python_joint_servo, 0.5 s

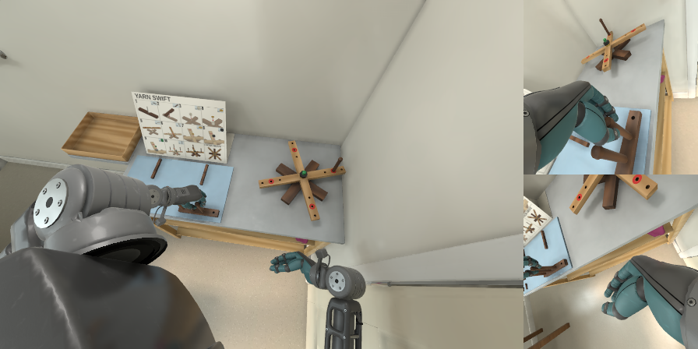R joints 14 14 -49 99 60 -88 54, 252 79 172, -87 36 -33, 46 37 -80, 10, tips 15 34 125, 21 59 125, 4 59 125, -12 60 122. L joints -67 -7 37 128 64 -41 -52, 105 419 110, 0 0 -100, -100 -5 0, 10, tips 15 -34 124, 24 -60 125, 6 -58 126, -10 -40 66. Torso joints 553. Base. Head 61 62. Camera 192 56 879, 23 41 -88, 87 -49 0
right.servo_j([0.238, 0.248, -0.851, 1.724, 1.051, -1.541, 0.949])
right.gripper.move(0.010)
right.move_thumb(0.015, 0.034, 0.125)
right.move_index(0.021, 0.059, 0.125)
right.move_middle(0.004, 0.059, 0.125)
right.move_ring(-0.012, 0.060, 0.122)
left.servo_j([-1.162, -0.123, 0.651, 2.230, 1.120, -0.715, -0.901])
left.gripper.move(0.010)
left.move_thumb(0.015, -0.034, 0.124)
left.move_index(0.024, -0.060, 0.125)
left.move_middle(0.006, -0.058, 0.126)
left.move_ring(-0.010, -0.040, 0.066)
torso.move(0.553)
base.move(0.000, 0.000, 0.000)
head.move(1.057, 1.081)

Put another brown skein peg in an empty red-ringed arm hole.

right.move_thumb(0.015, 0.034, 0.124)
right.move_index(0.021, 0.060, 0.125)
right.move_ring(-0.013, 0.060, 0.122)
left.servo_j([-1.163, -0.128, 0.657, 2.238, 1.119, -0.723, -0.899])
left.gripper.move(0.000)
left.move_thumb(0.016, -0.045, 0.121)
left.move_index(0.023, -0.056, 0.124)
left.move_middle(0.006, -0.053, 0.124)
left.move_ring(-0.010, -0.040, 0.063)
head.move(1.056, 1.081)
